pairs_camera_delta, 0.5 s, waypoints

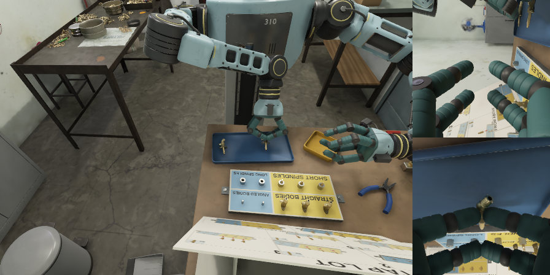R 186 13 692, 0 96 27, 99 4 -14, 1, tips 19 -8 109, 19 9 110, -19 6 107, -19 -6 108. L 313 15 562, -99 -4 12, 6 67 74, 15, tips 19 15 131, 19 -16 131, -19 -16 131, -19 15 131. Base. Camera 567, -6 -67 -74

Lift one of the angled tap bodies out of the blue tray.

R: position x=-3 y=-17 z=-26 rotation rx=+22.1 ry=+45.5 rz=+18.3 grip=-1 thumb thumb_x=+0 thumb_y=+5 thumb_z=-3 index index_x=+0 index_y=-8 index_z=-6 middle middle_x=+0 middle_y=-4 middle_z=-2 ring ring_x=+0 ring_y=+4 ring_z=-3 | L: position x=+0 y=+0 z=+0 grip=+1 thumb thumb_x=+0 thumb_y=+1 thumb_z=+0 index index_x=+0 index_y=-1 index_z=+0 middle middle_x=+0 middle_y=+1 middle_z=+0 ring ring_x=+0 ring_y=-1 ring_z=+0 | base forward=+0 left=+0 turn_left=+0.0
